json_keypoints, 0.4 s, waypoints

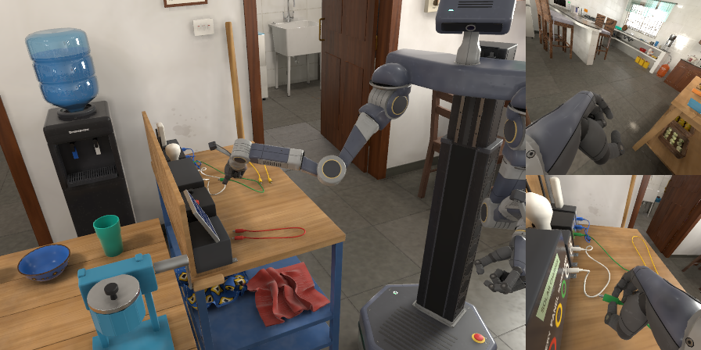R 452 -656 73, 26 -33 -91, -78 -63 0, 0, tips 17 34 106, 19 56 107, 6 43 66, -9 40 59, -21 40 54. L 450 269 151, 58 -58 -57, -71 -70 0, 12, tips 17 -28 107, 18 -67 107, 6 -43 74, -10 -40 66, -22 -40 59. Base. Camera 1265 475 815, -59 -66 -46, -73 69 -6
{"right": {"points": [420.8, -616.6, 182.2, 460.3, -649.6, 73.3, 444.4, -662.5, 73.4], "thumb": [17.5, 34.5, 106.0], "index": [18.6, 56.3, 107.3], "middle": [6.4, 43.5, 66.3], "ring": [-9.5, 40.2, 58.6], "little": [-21.1, 39.6, 53.5]}, "left": {"points": [380.9, 339.6, 220.0, 438.5, 258.0, 151.5, 461.5, 280.8, 151.4], "thumb": [17.5, -27.6, 106.6], "index": [17.6, -66.5, 107.5], "middle": [6.4, -43.3, 74.1], "ring": [-9.9, -40.2, 66.1], "little": [-21.7, -39.5, 59.2]}, "base": [0.0, 0.0, 0.000]}

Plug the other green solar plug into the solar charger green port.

{"right": {"points": [411.5, -672.8, 172.8, 458.8, -689.8, 63.3, 448.4, -707.1, 63.4], "thumb": [19.4, 49.5, 98.0], "index": [21.6, 43.2, 99.6], "middle": [6.4, 44.5, 63.1], "ring": [-9.6, 41.1, 57.0], "little": [-21.0, 40.3, 52.7]}, "left": {"points": [380.3, 338.6, 220.7, 438.5, 258.0, 151.5, 461.5, 281.5, 151.3], "thumb": [17.4, -27.7, 106.6], "index": [17.2, -67.0, 107.0], "middle": [6.4, -43.4, 74.2], "little": [-21.0, -39.7, 58.2]}, "base": [0.3, 0.6, 0.000]}
